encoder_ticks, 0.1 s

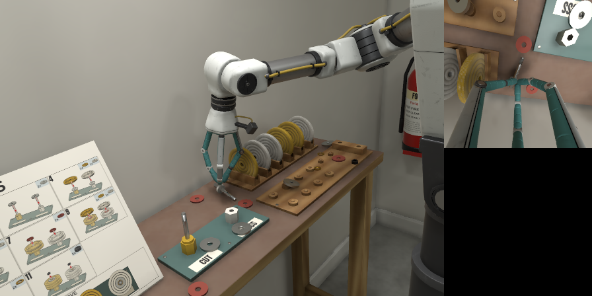R joints 60 23 -83 101 54 -85 1, 558 19 40, 15 6 -99, 24 97 10, 1, tips 0 -9 199, 4 2 200, -7 3 199. Torso joints 482. Base. Camera -159 565 515, 72 -57 -39, -65 -75 -10
2726,2306,1109,3202,2663,1076,2061,1,0,-9,199,4,2,200,-7,3,199,482,0,0,2048

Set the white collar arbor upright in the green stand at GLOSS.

2726,2305,1108,3202,2663,1076,2061,5,0,-12,199,10,6,199,-10,6,200,482,0,0,2048
